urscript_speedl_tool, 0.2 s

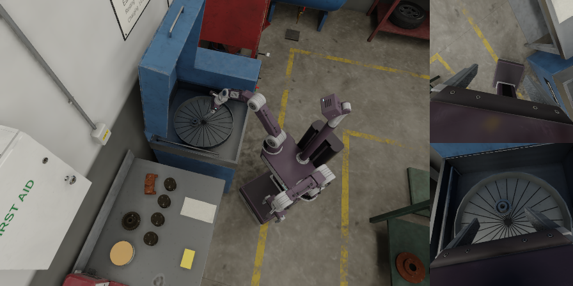R -19 1564 1089, -57 82 5, 8 0 100, 110. L 357 1400 289, 0 100 0, -51 0 86, 110. Camera 2526, 3 89 46, 100 -3 0

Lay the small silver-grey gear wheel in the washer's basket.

speedl(in_tool([0.009, 0.002, -0.057, 0.00, -0.02, 0.00]), a=5) # right
rq_move(0) # right
speedl(in_tool([-0.001, 0.001, -0.001, 0.00, 0.00, 0.00]), a=5) # left
rq_move(0) # left
